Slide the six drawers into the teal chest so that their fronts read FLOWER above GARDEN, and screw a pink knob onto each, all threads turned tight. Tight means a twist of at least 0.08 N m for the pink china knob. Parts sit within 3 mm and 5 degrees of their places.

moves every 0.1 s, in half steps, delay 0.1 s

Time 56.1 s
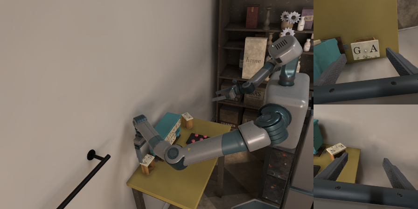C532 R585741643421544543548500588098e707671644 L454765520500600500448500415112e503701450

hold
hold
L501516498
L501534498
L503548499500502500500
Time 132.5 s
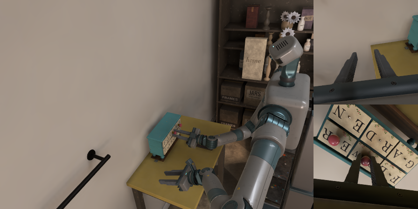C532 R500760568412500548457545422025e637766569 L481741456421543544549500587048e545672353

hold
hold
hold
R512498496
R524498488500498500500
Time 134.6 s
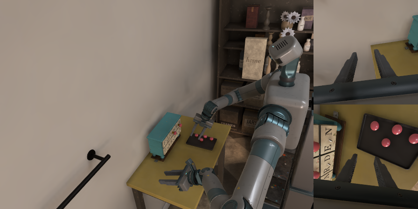C532 R541779574473596505593527475048e623726625 L481741456421543544549500587048e545671352

R551528534496476453500
R529518518494484472500
hold
hold
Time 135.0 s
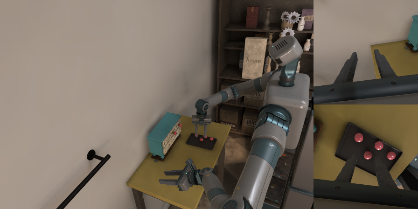C532 R549784579498600500599502488048e620723627 L481741456421543544549500587048e545671352

R504500502
hold
hold
R504516500
R504534500
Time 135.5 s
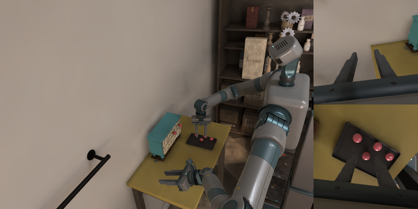C532 R549784579500600500599500489048e620723626 L481741456421543544549500587048e545671352

R504546500501500498500
R504548502
R504536502
R502524501
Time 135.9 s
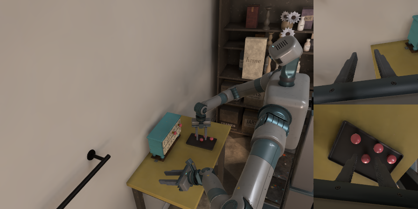C532 R550792579501600500599499489048e621726625 L481741456421543544549500587048e545671352

hold
R503504499499500502470
hold
hold
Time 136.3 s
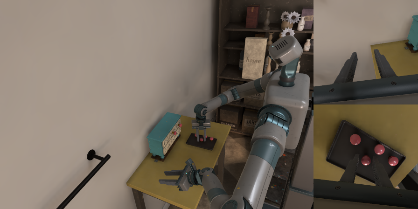C532 R550793579500600500599500489025e622727624 L481741456421543544549500587048e545671352

hold
hold
R501494503501496507492
R497488501505490515500
R491484501506470528500
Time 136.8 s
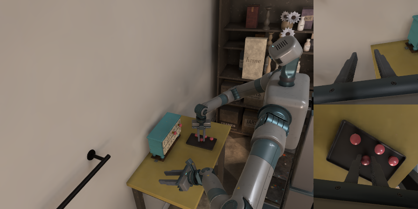C532 R549793579497600501600503491025e623726625 L481741456421543544549500587048e545671352

R484480498508450538500
R475480492511430548500
R467480486513418553500
R461482480518412557500
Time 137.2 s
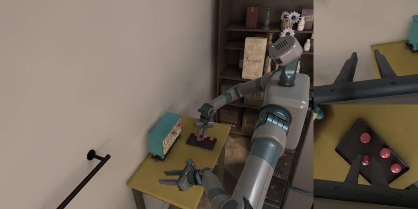C532 R545790578470595501591528530025e630724630 L481741456421543544549500587048e545671352

R454480475523412559500
R449478471530414560500
R445476467535418562500
R440476462543424563500
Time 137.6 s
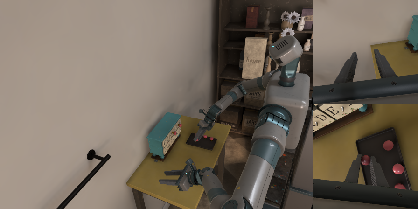C532 R537787574445583496560543568025e637723633 L481741456421543544549500587048e545671352

R437474459550430563500
R432472455559438563500
R429468452568446562500
R425464450577458560500
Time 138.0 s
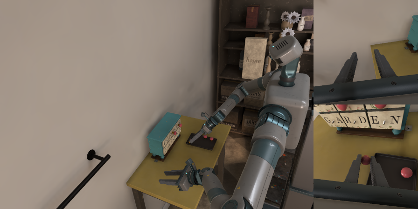C532 R526783568422562494516530594025e638727631 L481741456421543544549500587048e545671352

R424462447585468556500
R423458449592482550500
R426454448597492544500
R428450449600502536500
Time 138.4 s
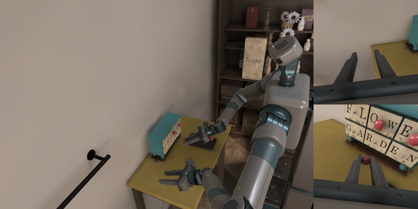C532 R513778559408538506500482598025e629736619 L481741456421543544549500587048e545671352

R432444450603510529500
R436442450605518519500
R440440452603524512500
R445440454601528502500
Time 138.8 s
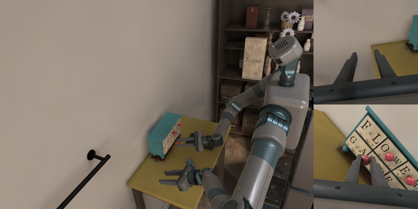C532 R502769551405515529511432572025e611741602 L481741456421543544549500587048e545672352

R452440459594528497500
R463450468577524491500
R472462478557518487500
R483476489535512488500
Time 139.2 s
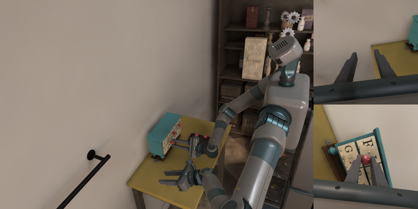C532 R494761545411501546515406529025e597740586 L481741456421543544549500587048e545672352

R493488497518506492500
R498494499
R501496503504500500500
hold
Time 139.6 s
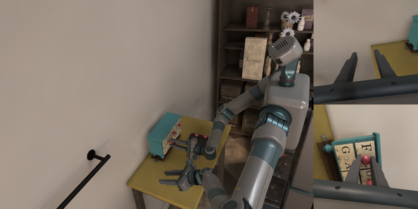C532 R493760545412500548513404524025e594739584 L481741456421543544549500587048e545672352

hold
R502498501500500500500
hold
R502496501
R499496502
R497496503
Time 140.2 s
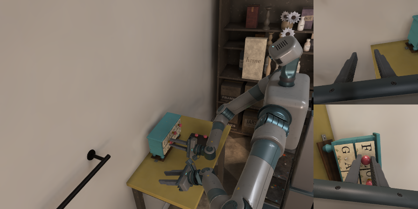C532 R493760545412500548513404523025e594739584 L481741456421543544549500587048e545672352

R493496506
R491496507
R491496507
R491498507
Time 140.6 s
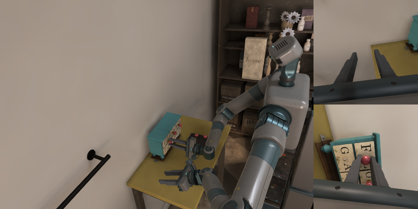C532 R491760546412500548513404523025e594738584 L481741456421543544549500587048e545672352

hold
hold
hold
R501498503456500523500
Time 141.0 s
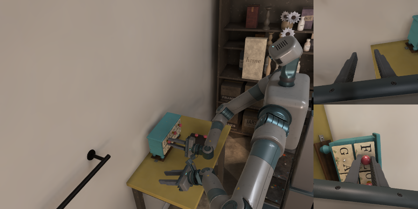C532 R490760547412500548513404524025e593738584 L481741456421543544549500587048e545672352

R499498502412500546500
R501498503377500564500
R501498503365500572500e549550475
R501498503361500575500
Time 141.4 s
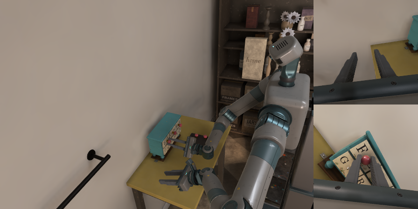C532 R490760546412500548537437569025e600745581 L481741456421543544549500587048e545672352

R501498503359500576500
R501498503359500576500e545542464
R501498503359500576500
R501498503359502574500
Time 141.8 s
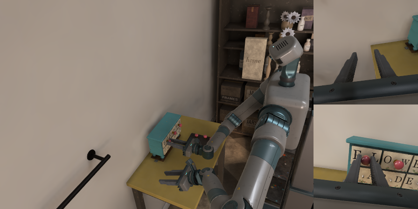C532 R490760546412500548545532583025e608752576 L481741456421543544549500587048e545672352

R501498503358500574500e539534458
R501498503358500574500
R501498503357500575500e534528458
R501498503359502576500
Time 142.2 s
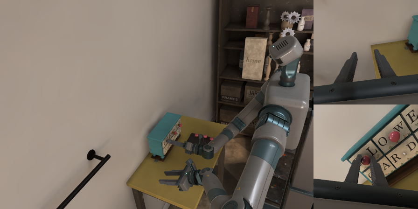C532 R490760546412500547517594531025e615757570 L481741456421543544549500587048e545672353

R501498503359502576500
R501498503358502574500e527520455
R501498503358500574500
R501498503358500574500
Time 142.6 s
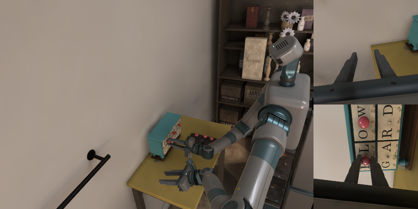C532 R490760547412500548481591464025e620761562 L481741456421543544549500587048e545672353

R501498503365500572500e522514457
R501498503401500552500
R501498503451500525512
R501498503522500489500
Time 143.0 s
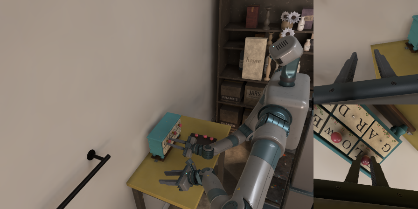C532 R490760547412500548458546422026e623763557 L481741456421543544549500587048e545672353

R501498503578500458500
R502500501616500437500e472486536
R503498499633500429500
R503498499641500426500
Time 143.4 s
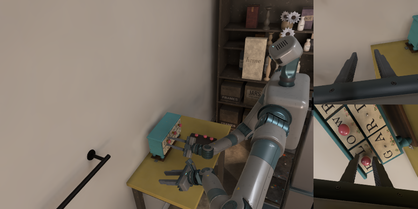C532 R490760547412500548481592466037e620762562 L481741456421543544549500587048e545672353

R503498499641500424500e463476543
R504498502641500424500
R504498502641500424500
R504498502641500426500e459468542
